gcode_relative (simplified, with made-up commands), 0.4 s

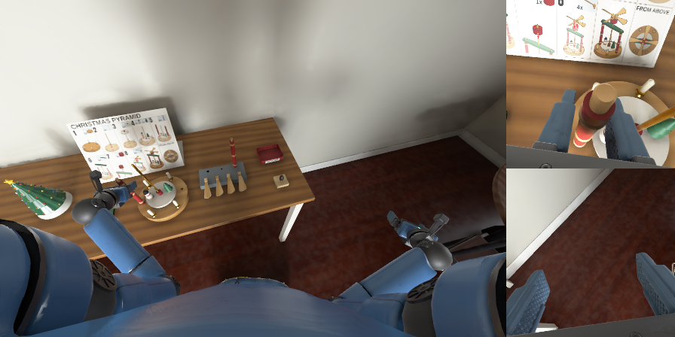R 393 -566 113, 68 -35 -64, -45 -89 0, 94. L 466 526 162, 75 17 -64, 22 -98 0, 34. Base. Head 3 54. Camera 103 4 826, 58 3 -81, 5 -100 0

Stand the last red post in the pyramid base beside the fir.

T2 G91 G1 X-9.7 Y-2.5 Z8.7
